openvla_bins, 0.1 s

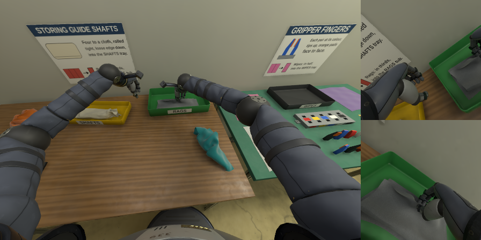R -19 -129 767, -7 65 76, -11 -76 64, 0, tips 16 45 121, 20 57 124, 4 57 124, -13 55 122, -28 57 110. L -242 -151 673, 7 56 83, 4 82 -56, 30, tips 15 -24 125, 21 -69 125, 4 -70 126, -13 -70 122, -27 -72 109. Base. Head 0 48. Camera 1366, 0 -67 -74

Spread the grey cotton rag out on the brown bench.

129 127 125 128 128 128 0 128 128 128 128 127 127 128 127 128 128 126 128 128 127 128 128 128 128 128 128 128 80 128 128 128 128 128 128 128 128 128 128 128 128 128 128 128 128 128 128 128 128
